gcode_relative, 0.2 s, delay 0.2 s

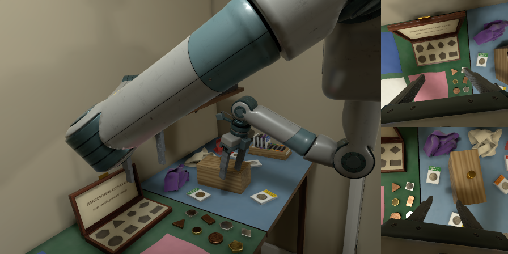R 473 -152 119, 27 -6 -96, -19 -98 0, 76. L 614 123 216, 0 0 -100, 0 -100 0, 128. Base. Camera 8 659 589, 59 -75 -30, -80 -60 -8

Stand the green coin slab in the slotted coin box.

T1 G91 G1 X27.1 Y14.4 Z-19.4 A0.0 B0.5 C0.0 S76.2
